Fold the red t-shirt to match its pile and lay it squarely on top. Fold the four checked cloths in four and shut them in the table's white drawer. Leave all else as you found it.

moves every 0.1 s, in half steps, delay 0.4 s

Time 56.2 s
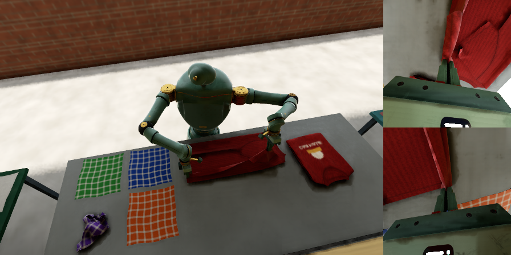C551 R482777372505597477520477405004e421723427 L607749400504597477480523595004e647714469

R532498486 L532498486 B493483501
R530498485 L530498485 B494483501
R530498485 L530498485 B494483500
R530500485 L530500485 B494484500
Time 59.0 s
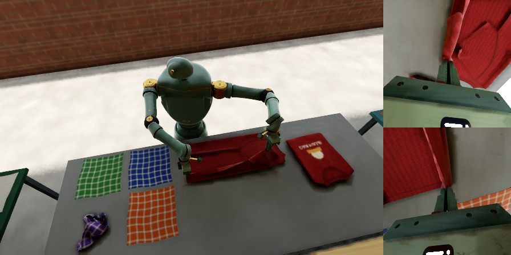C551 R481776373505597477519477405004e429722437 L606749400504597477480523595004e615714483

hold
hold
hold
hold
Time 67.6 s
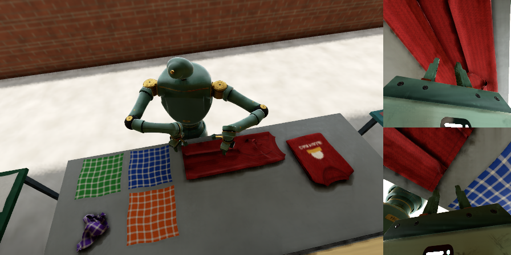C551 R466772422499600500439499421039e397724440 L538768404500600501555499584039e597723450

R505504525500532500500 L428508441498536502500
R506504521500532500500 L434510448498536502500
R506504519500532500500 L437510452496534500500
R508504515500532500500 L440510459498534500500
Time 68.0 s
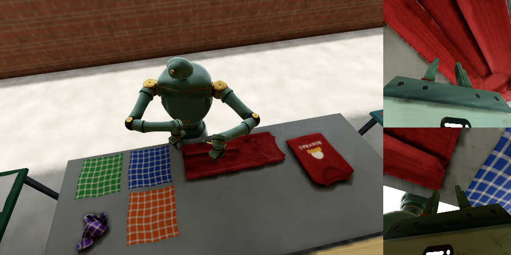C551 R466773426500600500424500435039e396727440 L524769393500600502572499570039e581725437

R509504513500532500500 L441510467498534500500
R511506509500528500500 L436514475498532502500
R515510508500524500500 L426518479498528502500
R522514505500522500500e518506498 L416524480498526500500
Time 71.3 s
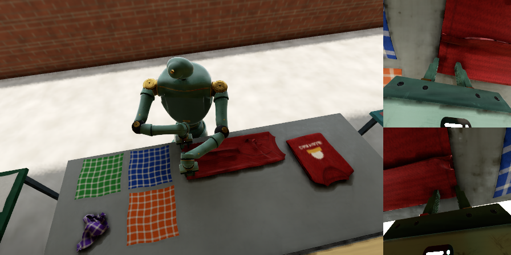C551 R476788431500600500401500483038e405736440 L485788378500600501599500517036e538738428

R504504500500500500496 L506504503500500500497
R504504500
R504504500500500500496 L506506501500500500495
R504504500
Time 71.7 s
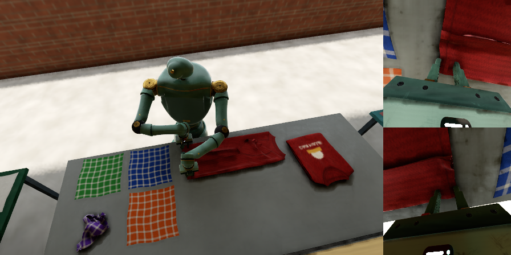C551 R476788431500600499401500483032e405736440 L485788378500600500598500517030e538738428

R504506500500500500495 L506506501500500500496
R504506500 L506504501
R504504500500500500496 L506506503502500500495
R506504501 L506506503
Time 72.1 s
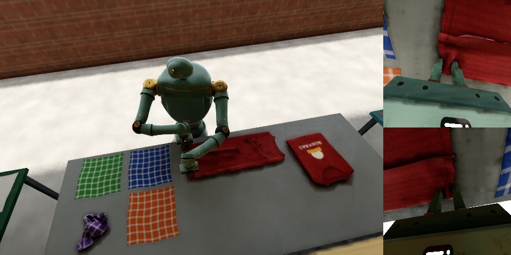C551 R476788431500600500401500483025e405736440 L486788379500600500598500517023e539739428

R504504500500500500495 L506504501500500498495
R504506500 L506506501
R504504502500500500497 L506506501500500500497
R506504503 L506504501
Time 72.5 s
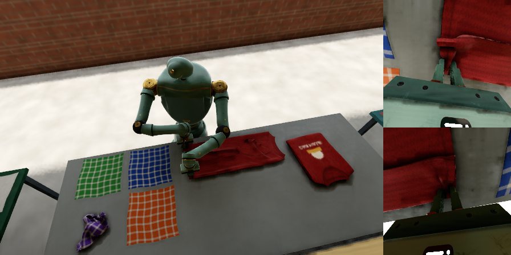C551 R477788431500600499401500483017e406736440 L486788379499600500599500517015e540739428

R506506501500500500497 L506506501500500500497
L506506503
R504504500 L508504503
R506504501 L508506501
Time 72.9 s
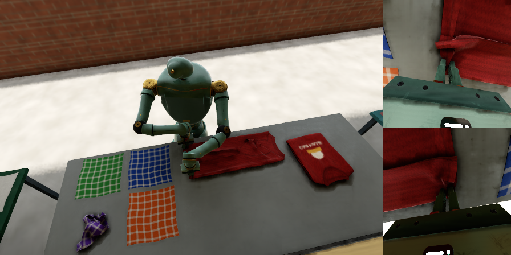C551 R478788431500600499401500483004e407736440 L487788379500600500599500517007e541739428

hold
R502506502
hold
hold
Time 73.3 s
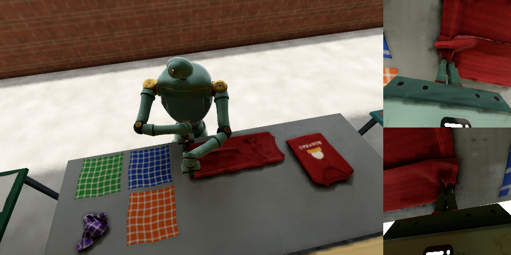C551 R479788431500600499401500484004e408736440 L488788379499600500599501517007e542739428

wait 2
R502494500502498500500 L506494501
R504484500 L508482501
R510468503 L512466501500500498500
R515454506 L514454504
R520448504500500502500 L519448506
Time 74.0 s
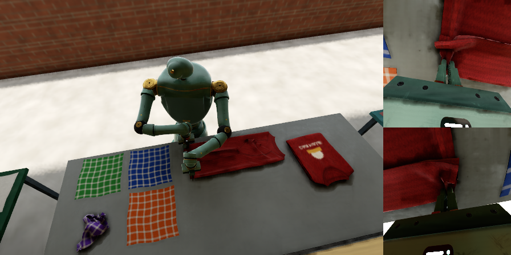C551 R479787431500600500401500483004e408736440 L489787379500600500598500517007e543739428

R520452504502500504500 L521450506502500502500
R524454505502500504500 L526454505502500504500
R530456505499500506500 L530456505499500506500
R533460508 L533458508499500506500
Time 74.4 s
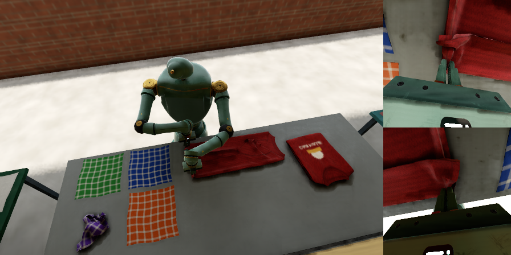C551 R482779432499600500402499483004e411731438 L491779380500600500598500517007e546735427

R535462508499500506500 L535460508
R535462508 L536462506500500504500
R536462506498500504500 L536464506500500504500
R537464508498500504500 L537462508500500504500
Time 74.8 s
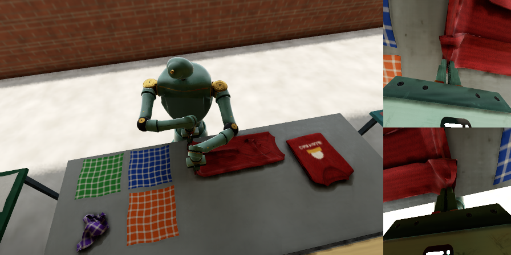C551 R488770433496600500402496482004e419723437 L497770381497600499598504517007e554730427

R535464508500500504500 L535464508500500504500
R529470507 L529470507
R522478505500500502500 L522478505502500502500
L512488503
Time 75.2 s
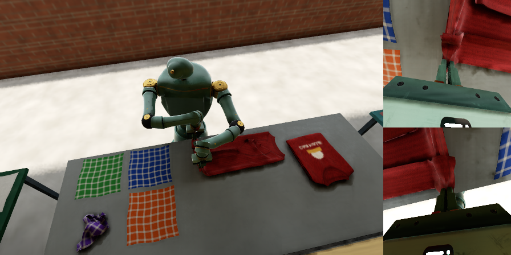C551 R495763434493600499402493483004e428716437 L505762382494600499598506517006e562727428

R504496500
hold
hold
hold
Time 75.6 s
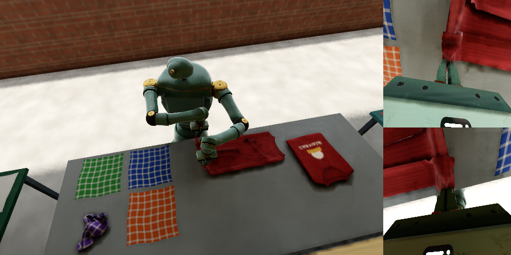C551 R500758435491600500402491483004e434712438 L510758383492600499598508517006e566724429

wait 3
B499502500
B498506500
B497512500
B496518500
L502500500 B494524499
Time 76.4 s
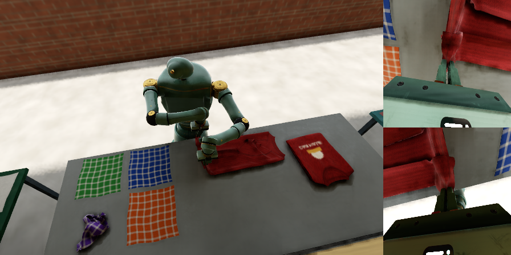C551 R500758435491600500402491483004e434712438 L510758383492600499598508517006e567724430

B492530499
B491535499
B490539500
B488544500
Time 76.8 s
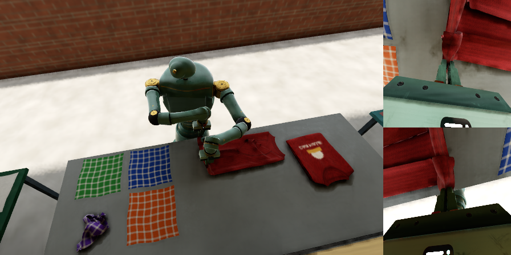C551 R508758436491600500402491483004e441712439 L517758384492600499598508517006e574724431

B487548499
B487550499
B487552499
B486555499
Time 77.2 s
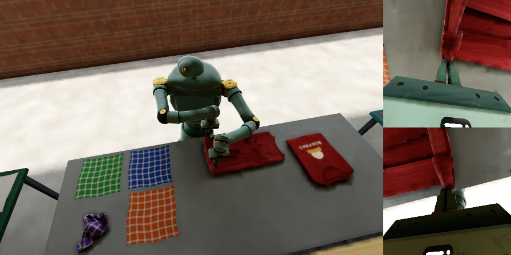C551 R521758438491600500402491483004e458712442 L530758386492600499598508517006e590724433

B485556499
B485556499
B485556499
B486555499
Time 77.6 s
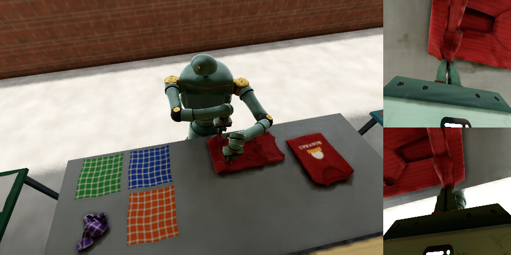C551 R543758442491600500402491483004e479712445 L552758389492600499598508517006e612724436

B486553499
B487551499
B487548499
B488544500
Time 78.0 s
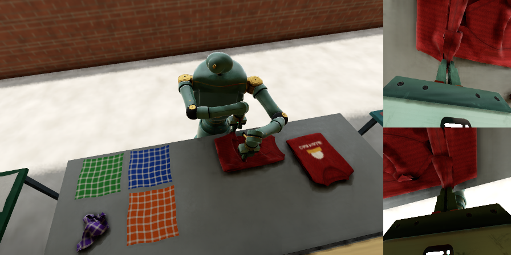C551 R566758445491600500402491483004e503712449 L575758393492600499598508517006e635724440

B490540500
B491536499
B492531499
B493525500
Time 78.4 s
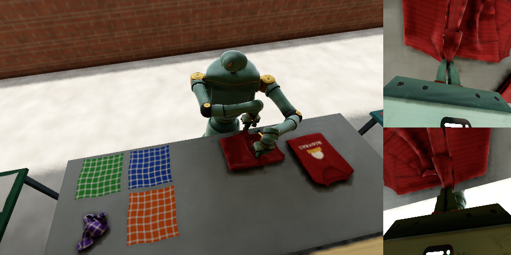C551 R588758449491600500402491484004e523712452 L596758396492600499598508516006e655724443

B495519500
B497513500
B498508500
hold
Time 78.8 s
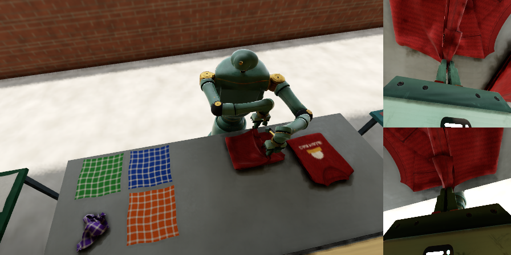C551 R603758451491600500402491484004e537712454 L612758398492600499598508516006e669724444

hold
hold
hold
hold
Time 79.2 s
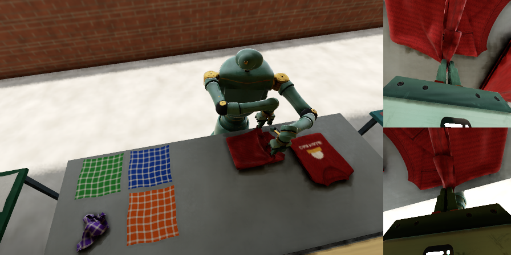C551 R607758451491600500402491484004e541712455 L616758399492600499598508516006e673724445

hold
hold
hold
R496498502 L496498502 B500502500
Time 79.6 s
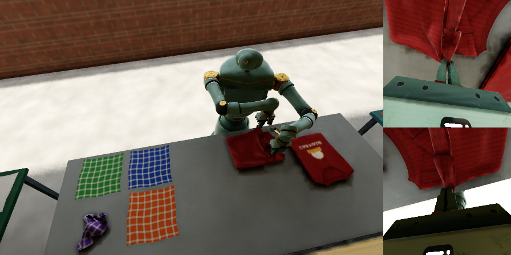C551 R607758451491600500402491484004e540712455 L615758399492600499598508516006e673724445

R492498501 L492498501 B500503500
R492500501 L490500501 B499505500
R488500501 L488500501 B499506500
R484498502 L486498502 B499508500
R480498502 L482498500 B499509500
R478500501 L478498499 B499511500
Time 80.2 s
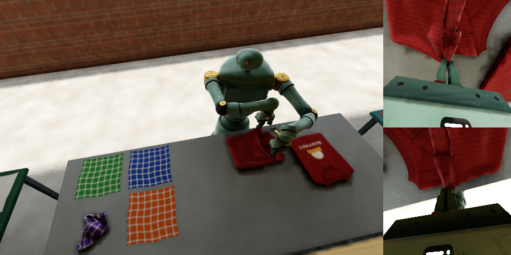C551 R607758451491600500402491484004e540712454 L615758399492600499598508516006e673724445

R476500501 L476498501 B499512500
R474498499 L474498501 B498513500
R472498501 L470498501 B498514500
R470498503 L470498501 B498515500
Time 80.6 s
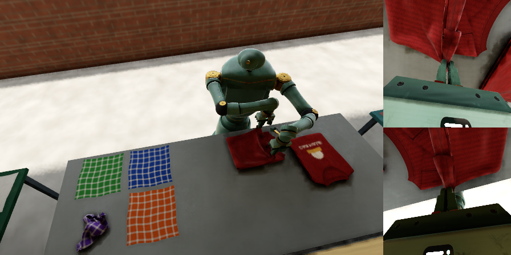C551 R606758451491600499402491484004e540712454 L615758399492600500598508516006e674724444

R468500500 L468500500 B498516500
R468500500 L468500500 B498516500
R468498500 L466498502 B498517500
R466498500 L466498500 B498517501
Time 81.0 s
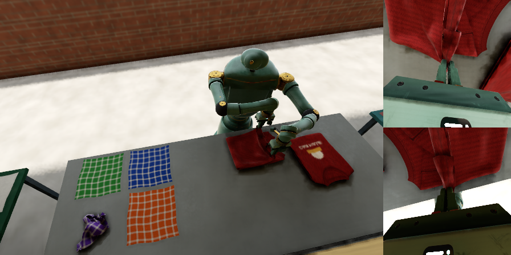C551 R606758451491600499402491484004e540712454 L615758399492600500598508516006e675723442

R466498500 L466498500 B498517500
R466500502 L466498500 B498517500
R464500502 L464498502 B498517500
R466498500 L468498500 B498517500
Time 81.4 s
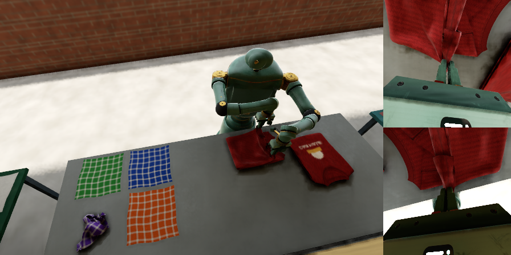C551 R606758451492600499402492484004e540712454 L615758399492600500598508516006e676723441

R468498500 L468498500 B498516500
R470498501 L470498501 B498515500
R470500503 L470498501 B498515501
R472498501e475508505 L472498501 B498514500
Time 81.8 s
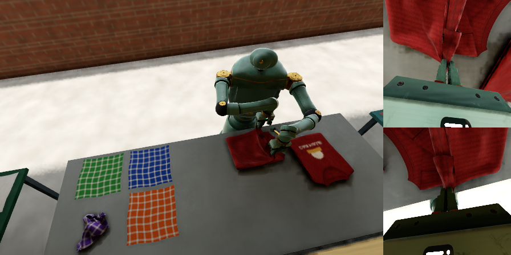C551 R606758451491600499402491484004e540712454 L615758399492600500598508516006e676722441

R478498501e475508505 L478500499 B498512500
R478500501 L478498501 B499511500
R480500502 L480498502 B499510500
R484500500 L484498500 B499509500
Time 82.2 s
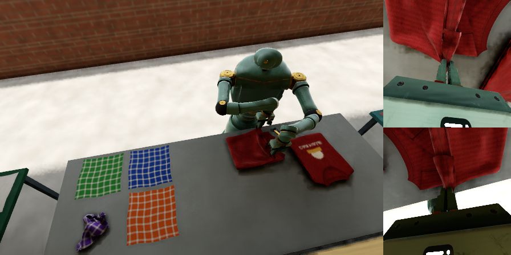C551 R606758451491600499402491483004e540713456 L615758399492600500598508516006e677721441

R486498500 L486500500 B499507500
R490498501 L488498503 B499505500
R492498501 L492498501 B499504500
hold
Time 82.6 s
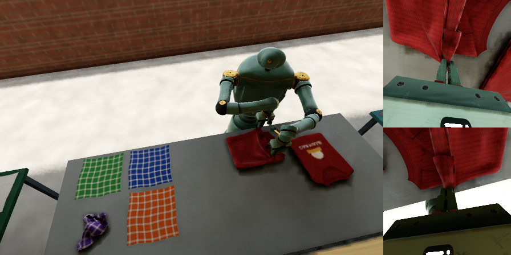C551 R607758451491600499402491484004e540713457 L615758399492600500598508516006e677721441

L500498500
hold
R498500502
hold
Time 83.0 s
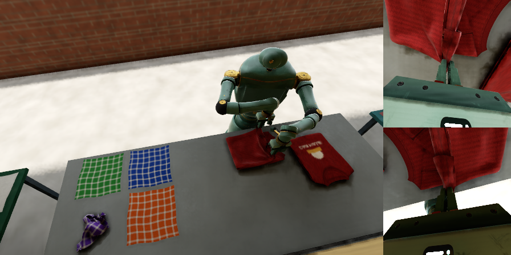C551 R607758452491600499402491484004e541713457 L615758399492600500598508516006e677721441

hold
hold
R508504503500500504500 L508504503500500504500
R517512506499500506500 L517512506499500506500
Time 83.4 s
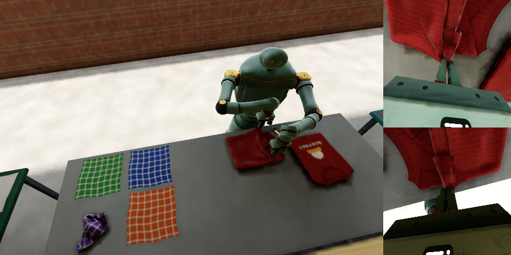C551 R607758452491600499402491484004e540713457 L615758399492600500598508516006e677721441

R529520509497500510500 L531522510497500510500
R535526512496500514500 L537526512496500514500
R537530512496498516500 L539530515496500516500
R537532510496498516500 L537532512498498518500
R533534510496500516500 L533536512498498518500
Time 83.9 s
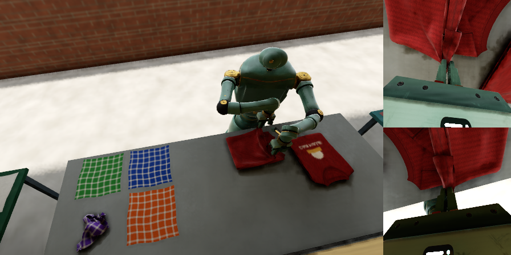C551 R609760452488599499402488484004e545713456 L618760399489599499598511516006e683724441

R531538510496500516500 L531538512496500518500
R529540511496500516500 L529540511496500516500
R527542511496500514500 L527542509498500516500
R525542509496500514500 L525544509498500516500
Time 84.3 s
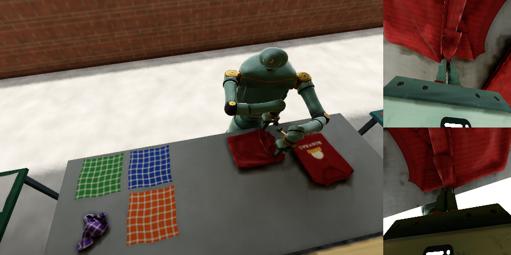C551 R617768454476597496405475484004e559714454 L626767402476597496596524517006e697734444

R521542506496500514500 L521544506498500516500
R515536506497500512500 L515538506497500512500
R507526505497498510500 L510528503497500508500
R504514502 L504514502499500506500
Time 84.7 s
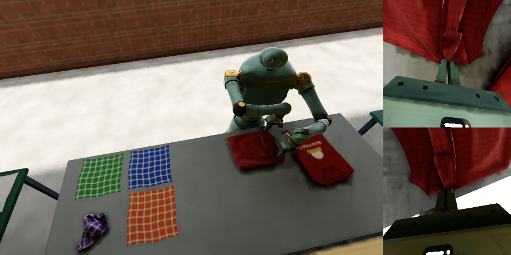C551 R622775456466594495407466484004e571716454 L631775403466594494593534516006e707744450

hold
L500500502500500500500
hold
R500498502500502498510 L500498502500500498509
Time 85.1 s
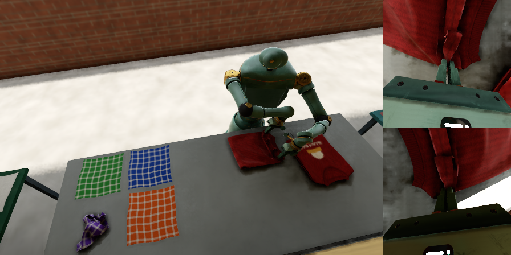C551 R625782457458590493411457484004e578718455 L634783404459591493590542516006e711750454

R502498502501502494500 L500498502501500494500
R504500502504500486515 L502498502502500486513
R506502503505500476500 L506500503505502476500
R510504503505500470505 L510504503505502470505
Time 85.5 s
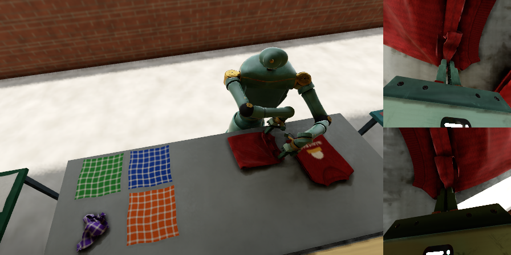C551 R625783457458591493411458484004e578719455 L634783404459591493589542516006e711750454

R516506504506500468500e450548500 L514506504506500468500
R521510506508500467504e455554505 L522510505506500466504
R525512507507500471500 L525508507506500468500
R527508507505500474500 L529506507503500474500
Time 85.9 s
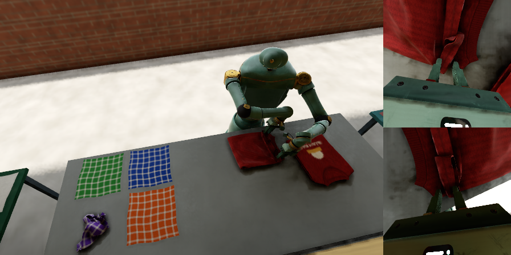C551 R626783457470595495406469484033e571723455 L635783405470595495594531516032e707746451

R529504507502500482500 L530504505502500484500
R529502507 L530502505503500492500
R529502507500500496500 L530502505503500494500
R528500505500500496500 L530500505500500496500
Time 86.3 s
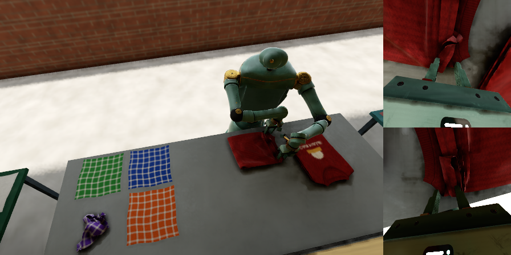C551 R632785458493600500402493483037e564732456 L640785406494600499598507516036e704740447

R528498505500500496500 L525498507500500496500
R526496505500500496500 L526496505500500496500
R520488504 L518488504
R510478503 L512478503500500498500
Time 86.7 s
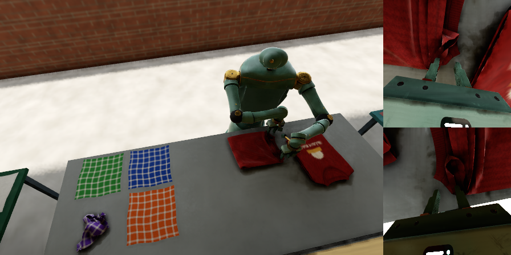C551 R637786459498600500401498483037e567735456 L646786406498600500599502516036e707739448

R506472503 L506472503
R504474502 L504472502
R502478502 L500478502
R500484500 L500484500
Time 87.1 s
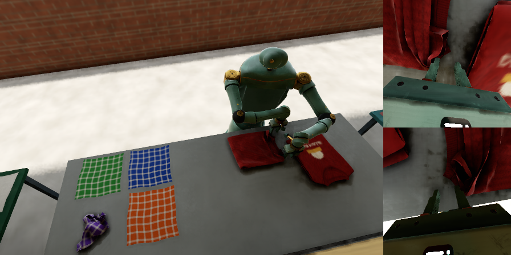C551 R642783460500600501401500483037e570734456 L650783407500600500599500516036e710738449

R500490500
L500494500
L500498502
hold
